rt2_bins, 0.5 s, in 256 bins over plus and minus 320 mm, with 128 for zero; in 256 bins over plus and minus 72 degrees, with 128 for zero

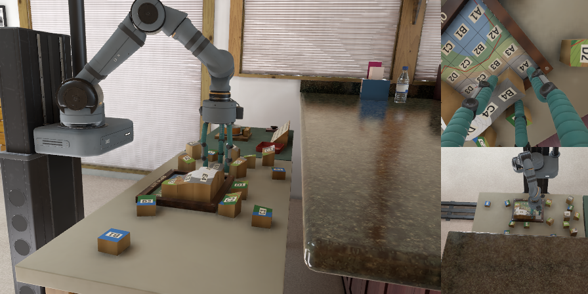R 507 14 70, 0 0 -100, 0 100 0, 60. Base. Camera 726 -951 361, -21 95 -23, 97 22 4

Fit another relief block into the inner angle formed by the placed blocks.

0 129 143 146 128 128 106 123 128 128 128
